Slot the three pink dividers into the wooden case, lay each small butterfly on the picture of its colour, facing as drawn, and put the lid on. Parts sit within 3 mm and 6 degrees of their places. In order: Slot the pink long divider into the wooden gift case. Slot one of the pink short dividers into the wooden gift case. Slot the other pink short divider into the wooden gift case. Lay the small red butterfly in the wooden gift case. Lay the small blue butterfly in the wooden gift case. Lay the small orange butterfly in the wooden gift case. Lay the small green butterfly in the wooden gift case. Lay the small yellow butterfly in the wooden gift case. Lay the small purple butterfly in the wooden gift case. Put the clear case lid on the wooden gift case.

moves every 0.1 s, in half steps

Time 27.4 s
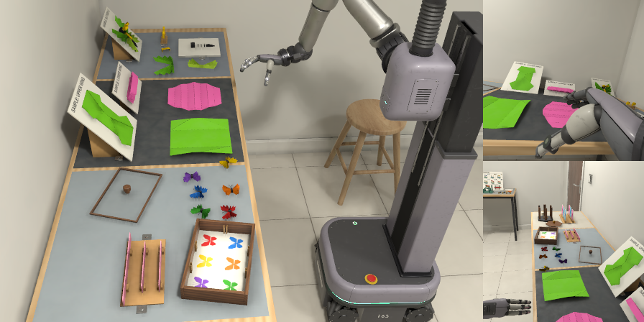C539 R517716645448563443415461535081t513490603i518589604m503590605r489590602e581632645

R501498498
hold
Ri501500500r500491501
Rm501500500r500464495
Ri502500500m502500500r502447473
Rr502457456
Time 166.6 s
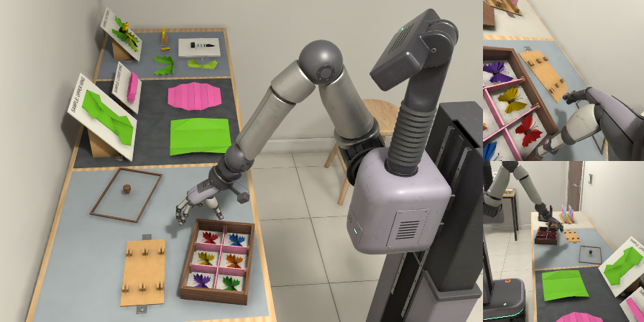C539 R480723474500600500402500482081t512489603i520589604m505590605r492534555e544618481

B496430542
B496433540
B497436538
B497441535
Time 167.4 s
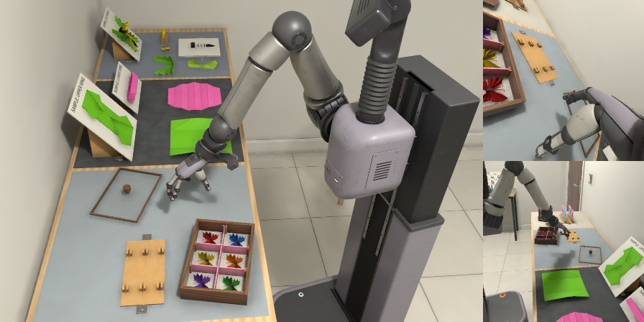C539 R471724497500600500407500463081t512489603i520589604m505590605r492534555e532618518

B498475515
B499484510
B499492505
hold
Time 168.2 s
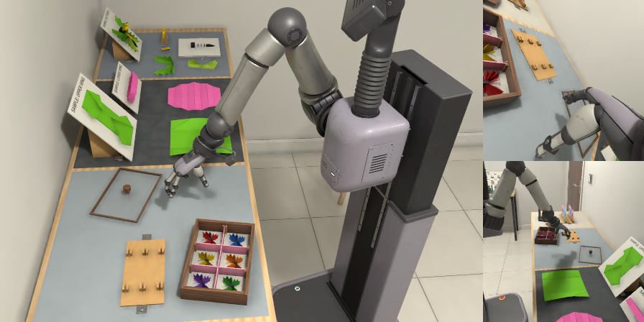C539 R470724500500600500408500461081t512489603i520589604m505590605r492534555e530618524

R432498526492502518500t500510501i500490501m500490500
R398500538490502527500t500514501i500486501m500488500
R383500546490502529500t500515501i500487500m500488500
R378500549491502525500t500513500i500489500m500488500
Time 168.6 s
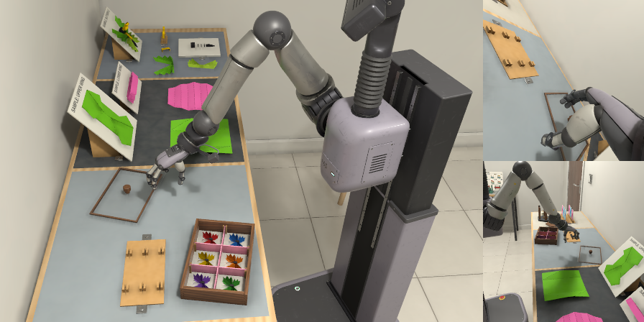C539 R453724506486599494409485462058t512505605i519574605m505576605r492534555e521622528

R376498550495502522500t500512500i500489500m500488500
R376500548494502518500t500511500i500488500m500488500
R380504547493502514500t500501500i500499500m500498500
R399524540495502512500t500501500i500501500m501500500r500500499
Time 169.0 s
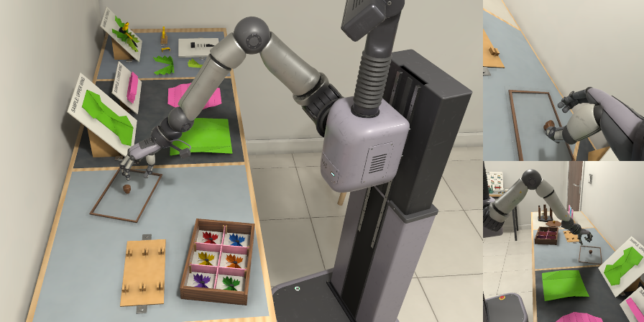C539 R431724514477597490410475464039t512514605i520565605m505566605r492534555e510630539

R425542532496502509500t500501500i500496500m500496500r500500501
R457540518497502507500t500504500i500495500m500495500r500500501
Rt500505500i500495500m500495500
Rt500502500i500499500m500499500r500500499
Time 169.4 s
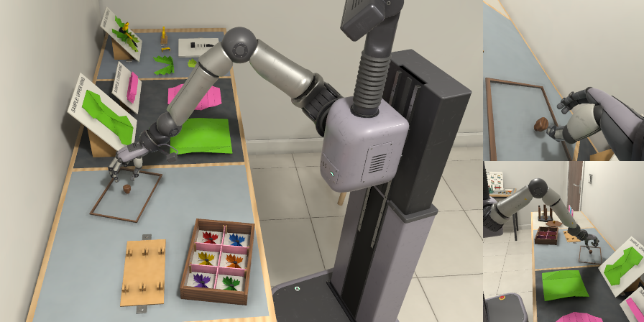C539 R423730518473596489411471465031t512517605i520560605m505561605r492534556e503639543

Rt500502500i500499500m500499500r500500498
Ri500499500m500499500r500500499
hold
Rr500500501
hold
R503498497i500501500
hold
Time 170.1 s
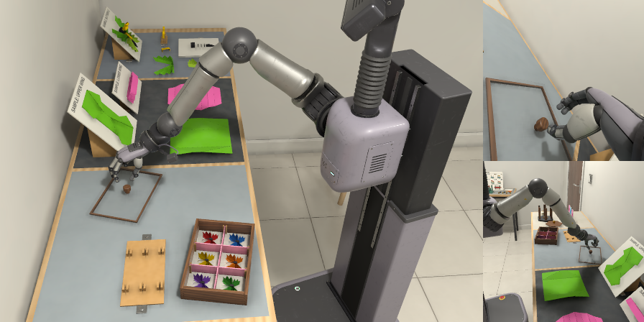C539 R423730517473596489411471465029t512518605i520560605m505560605r492534555e503639543

hold
hold
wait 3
R505516495
R508534492
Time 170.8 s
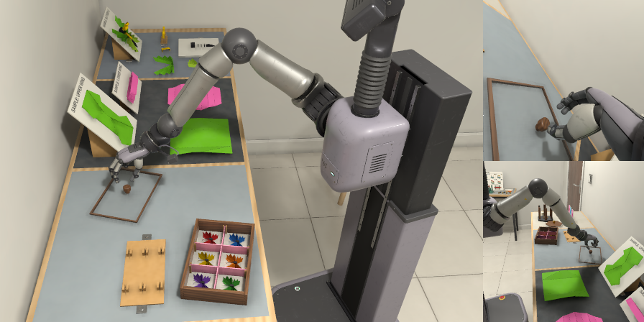C539 R424732517473596489411471465029t512518605i520560605m505560605r492534555e502640541

R508548492
R505546495
R503530497
R501514498
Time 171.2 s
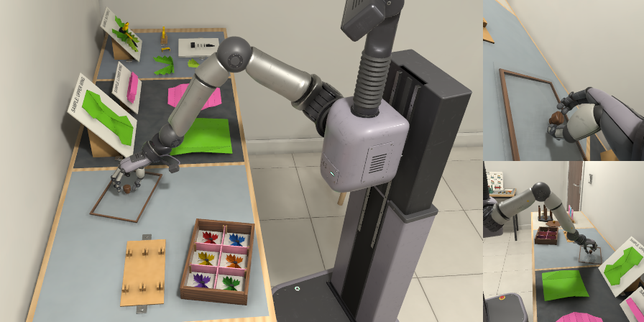C539 R424738516473596489411471465029t512519605i520560605m505560605r492534555e500644539

hold
hold
Rt501504500i500495500m500496500
Rt501505500m500495500
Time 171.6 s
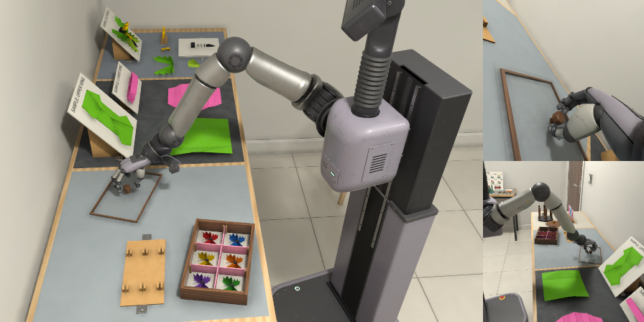C539 R424739516473596489411471465025t512521604i520558606m505558605r492534555e499644539

Ri500494500m500495500
Rt500504500i500494500m500495500
Rt500504500m500495500
Rt500501499i500499499m500499499
Rt500506498i500498498m500498498r500500498
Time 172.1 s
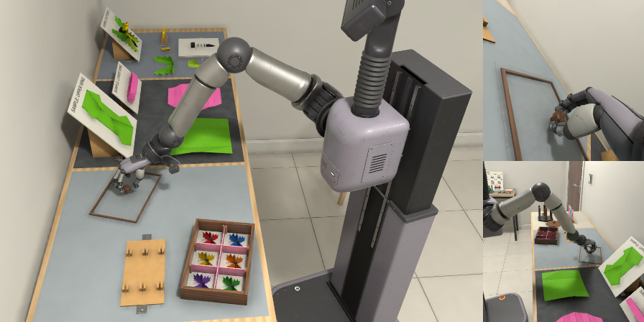C539 R424739516473596489411471465018t513523605i520553606m505554606r492534555e499644539

Rt501507498i500497499
R502494500m500497499r500500497
R502476500
R502452500r500500498
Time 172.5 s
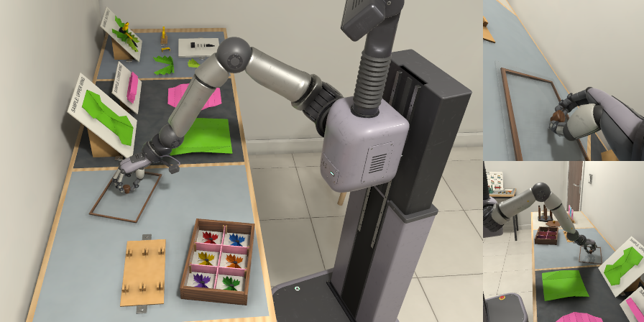C539 R424738516473596489411471465017t513524604i520553605m505554605r492534553e500644539

R502418500r500500498
R502388500i499497499r500500498
R504368499
R504360499r500501498
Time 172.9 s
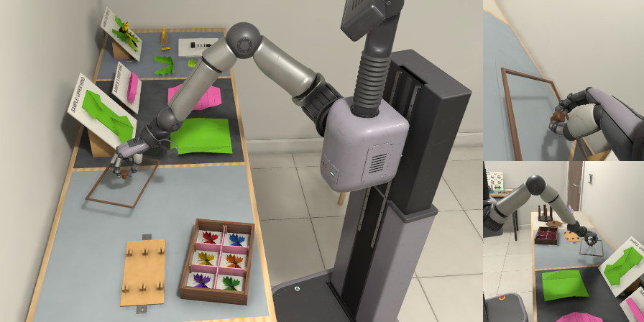C539 R424722516473596489411471465017t513524604i520553605m505554605r492534550e506634544

R503358497
R501358498
R502358500
R502358500
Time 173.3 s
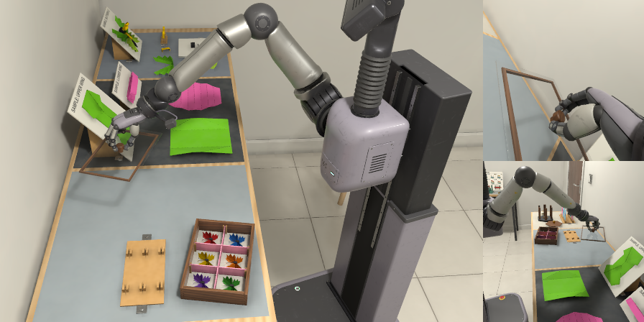C539 R424699516473596489411471465017t513524604i520553605m505554605r492535549e516625552

R504358499
R503360497
R503370497
R503386497
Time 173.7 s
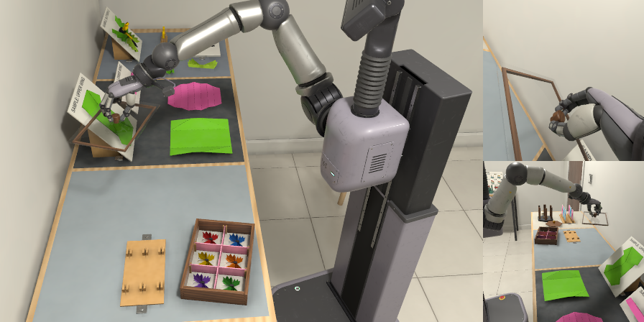C539 R424675516473596489411471465017t513524604i520553605m505554605r492535549e523622558

R502422500
hold
hold
R501496498
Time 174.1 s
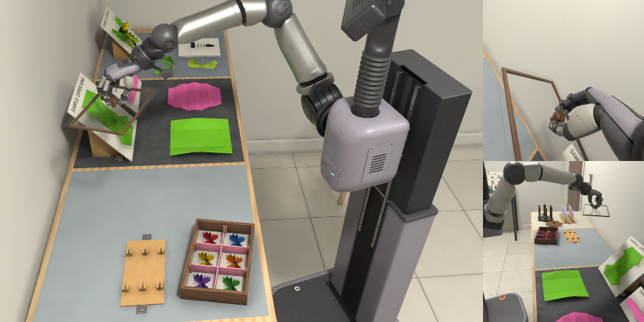C539 R424666516473596489411471465017t513524604i520553605m505554605r492535549e525622559

hold
hold
B499503500
B495511500
B490522500
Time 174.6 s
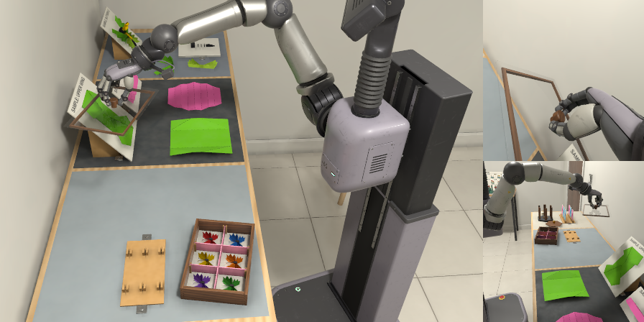C539 R425666516473596489411471465017t513524604i520553605m505554605r492535549e526621558

B484534500
B480544500
B476552501
B474556501
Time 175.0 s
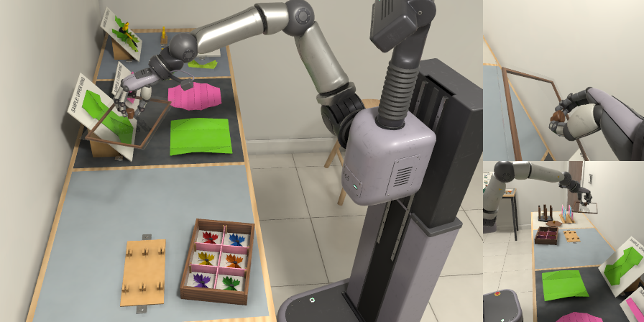C539 R439666501473596489411471465017t513524604i520553605m505554605r492535549e540621544

B473559500
B473559500
B474556500
B476550500
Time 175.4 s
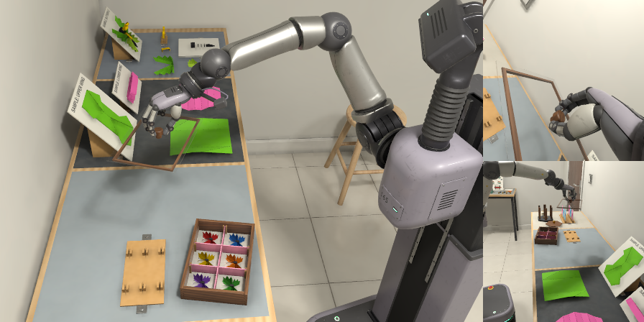C539 R459666482473596489411471465017t513524604i520553605m505554605r492535549e559621525

B480543500
B484534501
B489523501
B495512500
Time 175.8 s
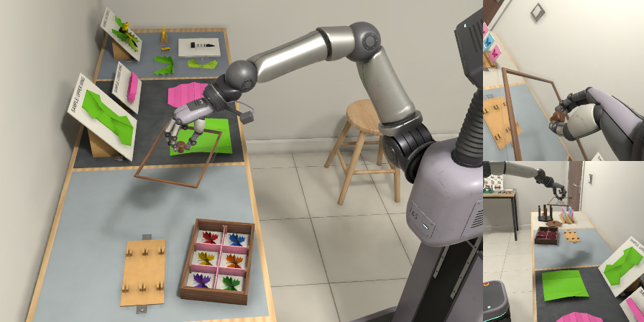C539 R472665470473596489411471465017t513524604i520553605m505554605r492535549e571622514

hold
hold
hold
hold
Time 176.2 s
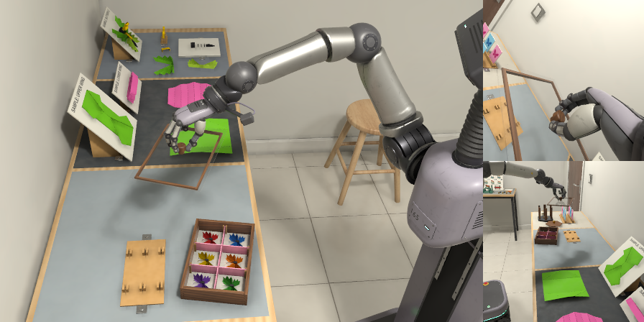C539 R471666470473596489411471465017t513524604i520553605m505554605r492535549e572622513

hold
hold
hold
R514530491500498500500
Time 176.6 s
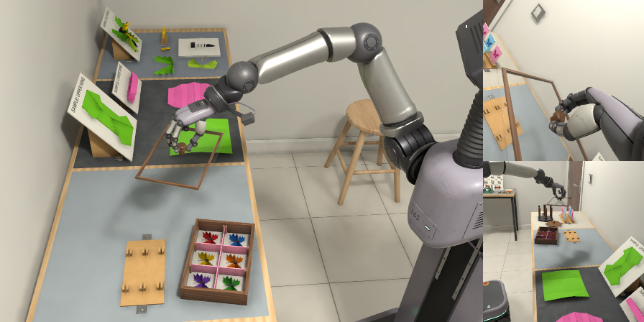C539 R472666470473596489411471465017t513524604i520553605m505554605r492535549e572621513

R528562479500496500500
R540592468502494500500
R545604465502494500500
R547612464502492500500
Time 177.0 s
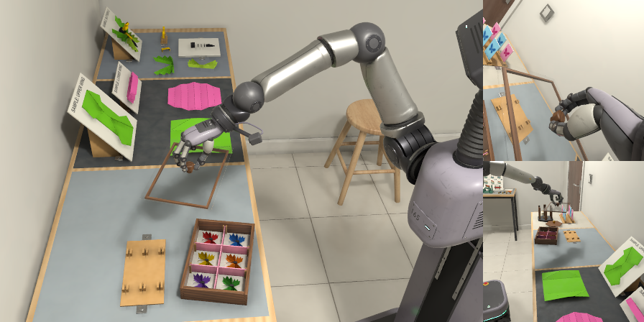C539 R477679466473596489412471462017t513524604i520553605m505554605r492535549e573620510

R547614464500492500500t499506498r500501499
R547614464500492498500
R547614464500492498500
R547614464502492500500
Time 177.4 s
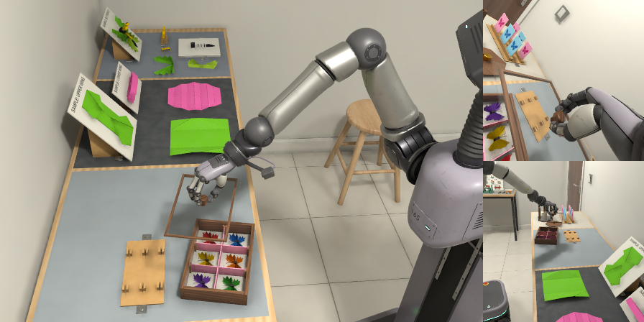C539 R485699460475596488414472458017t512524604i520553605m505554605r492536548e570620500

R547614464502492500500
R544606467502494500500
R538590471500494500500
R526558480500496500500t501506499
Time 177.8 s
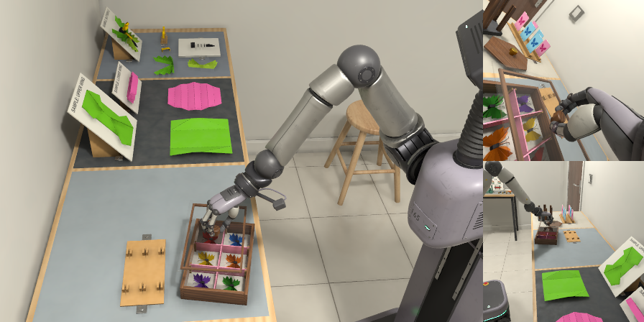C539 R492717454475596488415472455017t512524604i520553605m505554605r492536548e565624486

R514528491
hold
hold
hold
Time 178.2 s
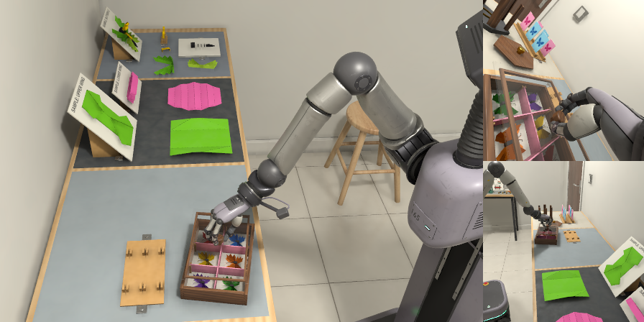C539 R493721453475596487416472454017t512524604i520553605m505554605r492536548e564625484

hold
hold
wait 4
Rt502507498
hold
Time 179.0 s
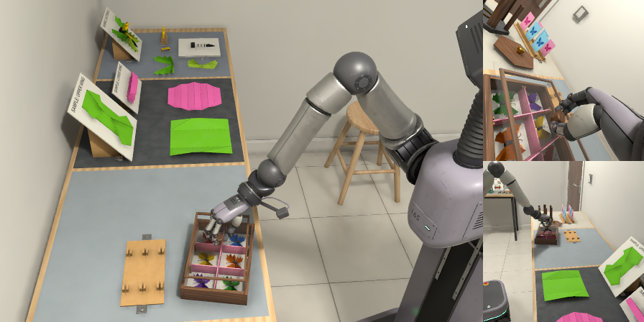C539 R493721453475596487416472454017t512524604i520553605m505554605r492536548e564625484

hold
R502510500501504504500
R502520501503508505500
R504528501504508507500
